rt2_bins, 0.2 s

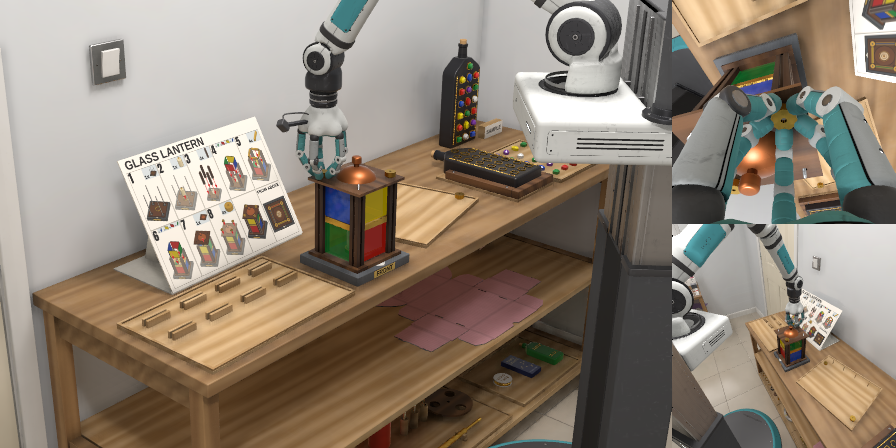R 549 -217 223, 0 0 -100, -35 -94 0, 19, tips 0 -18 146, 16 -5 145, 10 14 146, -10 14 146, -16 -6 145. Base. Camera 449 1872 988, 3 -92 -39, -100 -4 1

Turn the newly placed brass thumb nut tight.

0 129 128 128 128 128 47 248 128 128 128 128 128 128 128 127 127 128 128 128 128 128 128 128 128 128
